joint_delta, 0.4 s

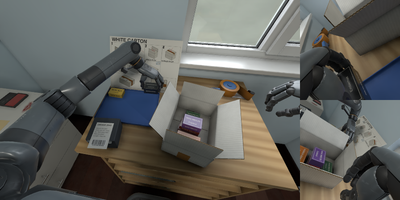R joints -5 61 35 126 106 -88 -28, 434 -343 242, 11 15 -98, 54 82 18, 14, tips 17 32 123, 25 61 125, 6 62 124, -14 62 121. L joints 55 39 -39 79 93 -79 -51, 628 88 98, -1 -4 -100, -1 100 -4, 70, tips 17 -4 124, 28 -91 125, 6 -91 124, -17 -91 121. Torso joints 656. Base. Camera 128 13 559, 66 11 -74, 16 -99 0

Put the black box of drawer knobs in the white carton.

R499499501501500500500500t499499501i500500500m500500501r500500500 L578513531550529433603486t501473498i499516500m500510499r500504500 B500500500
